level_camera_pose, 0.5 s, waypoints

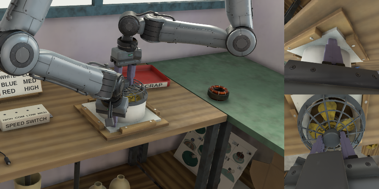R -5 557 1271, 0 100 0, 83 0 56, 40. L -25 658 1158, 9 88 46, -98 0 18, 0. Base. Camera 696, 5 43 90, 99 -11 0
R499639568500600500583500556040 L494665540509588546402500518000 B500500500

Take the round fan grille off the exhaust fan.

R499638569500600500583500557030 L494667540508588546402500518000
